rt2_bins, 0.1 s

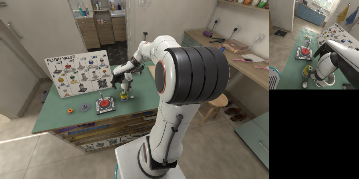R 490 35 131, -15 13 -98, 46 89 5, 43, tips 21 22 177, 22 111 178, 9 62 105, -14 57 94, -30 55 84. Camera 14 127 647, 62 -24 -75, -37 -93 0

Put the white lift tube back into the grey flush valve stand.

0 128 125 126 126 124 132 174 128 128 128 128 128 128 128 128 128 128 128 128 128 128 128
